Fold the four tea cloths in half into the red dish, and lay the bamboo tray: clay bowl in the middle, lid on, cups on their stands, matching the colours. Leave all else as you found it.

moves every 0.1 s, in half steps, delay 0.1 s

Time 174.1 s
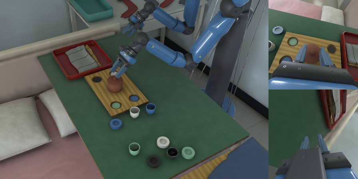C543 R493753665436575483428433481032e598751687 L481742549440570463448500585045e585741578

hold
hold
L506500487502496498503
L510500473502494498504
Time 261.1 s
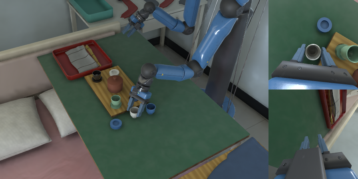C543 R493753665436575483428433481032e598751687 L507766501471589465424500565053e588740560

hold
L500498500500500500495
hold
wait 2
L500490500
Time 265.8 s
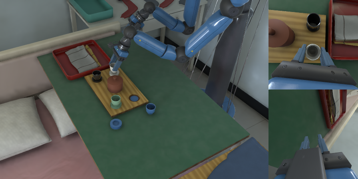C543 R493753665436575483428433481032e598751687 L476757581458589482462500592049e575736586

L502506500
L502506500
L500506500
L500506500
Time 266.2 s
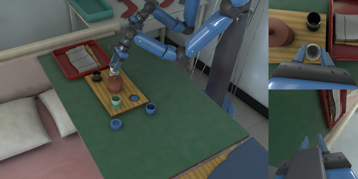C543 R493753665436575483428433481032e598751687 L476758581458589482462500592049e575736586

L500506500
L500506500
L502504500
L502504500
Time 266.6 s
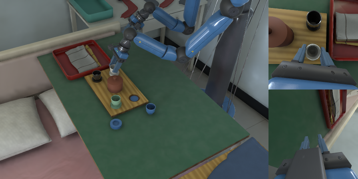C543 R493753665436575483428433481032e598751687 L476760581458589482462500592049e575736586

hold
hold
L500500500500500500519
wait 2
L500498500
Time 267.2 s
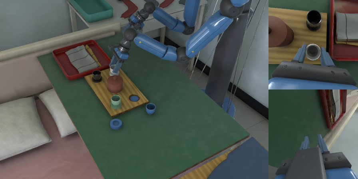C543 R493753665436575483428433481032e598751687 L476760581458589482462500592049e576736586

L500492500
L500482500
L500476500
L500474500
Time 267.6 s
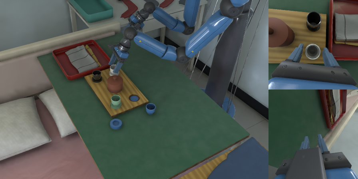C543 R493753665436575483428433481032e598751687 L476758581458589482462500592068e575736586

L500472500
L500470500
L500476500
L500482500
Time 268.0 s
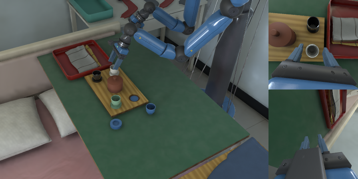C543 R493753665436575483428433481032e598751687 L476752581458589482462500592068e573735586

L500490500
hold
hold
L501492492500498500500
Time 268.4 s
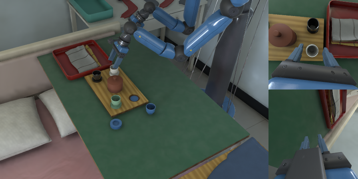C543 R493753665436575483428433481032e598751687 L476750581458589482461500592068e572734586

L502484484500494500500
L503480480500492500500
L504480476500492500500
L503480470500492500500
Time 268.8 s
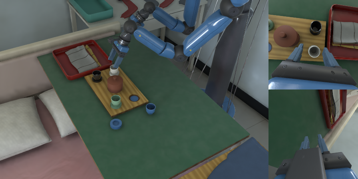C543 R493753665436575483428433481032e598751687 L477747578459589480458500591068e571733585

L503478466500490500500
L504480460500488500500
L505482456500488500500
L507486453500486498500
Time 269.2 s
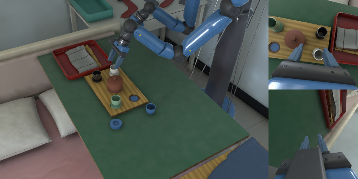C543 R493753665436575483428433481032e598751687 L478743570460589477450500587068e569732583

L508492447500484498503
L508496438500482498500
L509496433502480498500
L509496427502480498500
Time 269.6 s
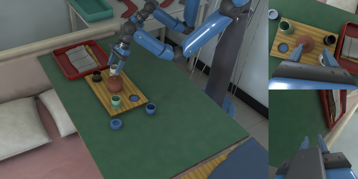C543 R493753665436575483428433481032e598751687 L479741557465590473440500580069e568731579

L510496423500480498500
L512496421500480498500
L511498419500480500500
L509498418500478500500
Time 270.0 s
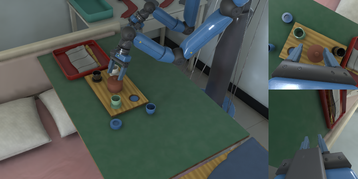C543 R493753665436575483428433481032e598751687 L482740540470590469428500569071e566729572

L509500418502478498500
L509506416502480498500
L509510414502480498500
L507514414502480498500
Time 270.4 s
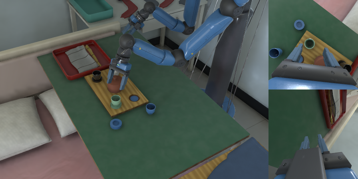C543 R493753665436575483428433481032e598751687 L483741521477591466418500557071e565726564

L505516414502480498500
L506520420502480498500
L505520428502480500500
L504520438502482500500
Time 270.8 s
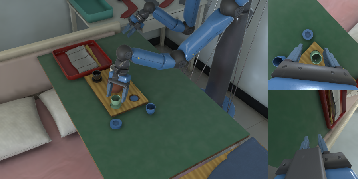C543 R493753665436575483428433481032e598751687 L485746502483592465410500543071e563720555

L502520446500484498500
L499522457500486500500
L497524465500490500500
L498524471500494500500
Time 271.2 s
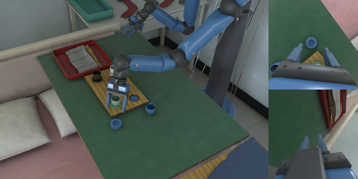C543 R493753665436575483428433481032e598751687 L485751491488593465405500532071e561715549

L500524476500496500500
L497522479500496502500
L497522483500496502500
L498522488500496500500
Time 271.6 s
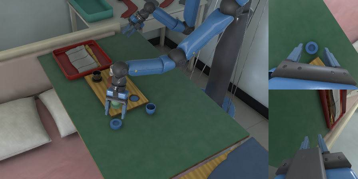C543 R493753665436575483428433481032e598751687 L484756486489593465404500529071e560712546

L499518492498496500500
L499508496
L500502500500500500500
hold
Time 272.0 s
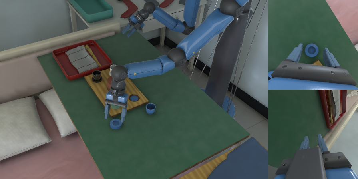C543 R493753665436575483428433481032e598751687 L484759484490593464404500527071e559711545

hold
L500504498
L500512498
L500516498
L502518500
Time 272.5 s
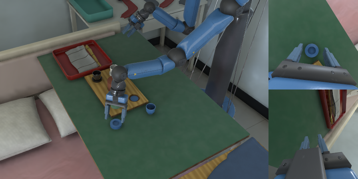C543 R493753665436575483428433481032e598751687 L484761484490593464404500527071e559711545

L502518500
L500518500
L500518500
L500518500
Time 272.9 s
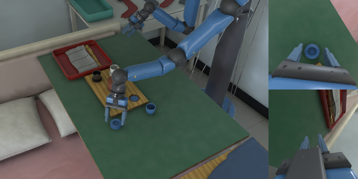C543 R493753665436575483428433481032e598751687 L484765484490593464404500527071e559711545

L500516500
L500512500
L500510500
L500508500
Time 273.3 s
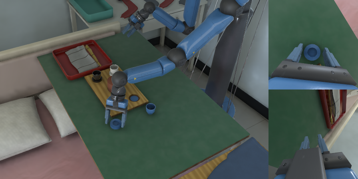C543 R493753665436575483428433481032e598751687 L484768484490593464404500527071e559711545

hold
hold
L502500500500500500494
hold
hold
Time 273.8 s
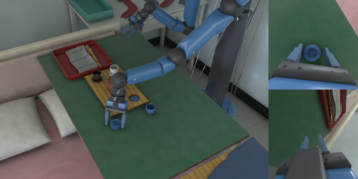C543 R493753665436575483428433481032e598751687 L484770484490593464404500527071e559711545

hold
hold
L500498500500500500494
hold
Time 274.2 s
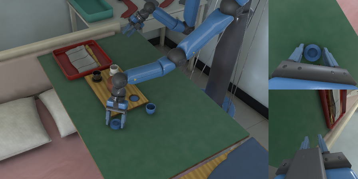C543 R493753665436575483428433481032e598751687 L484770484490593464404500527065e559711545

L500500500500500500494
hold
hold
hold
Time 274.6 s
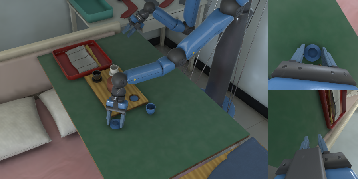C543 R493753665436575483428433481032e598751687 L484770484490593464404500527057e559711545

L500500500500500500494
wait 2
L500492500
L500484500
L502480498
L502478498
L502474500
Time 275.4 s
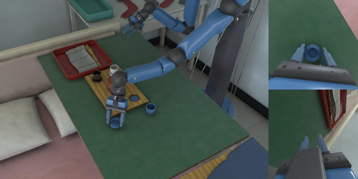C543 R493753665436575483428433481032e598751687 L484767484490593464404500527057e560711545

L504472501
L506474503500502500500
L509474505500506500500
L519474511500508500500
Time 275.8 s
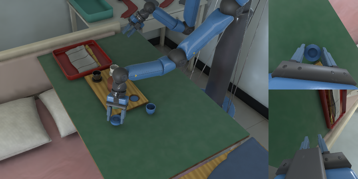C543 R493753665436575483428433481032e598751687 L485761484490593464404500527057e560712545

L529474519500510500500
L538474526500512500500
L542476531500512500500
L543482533500512498500
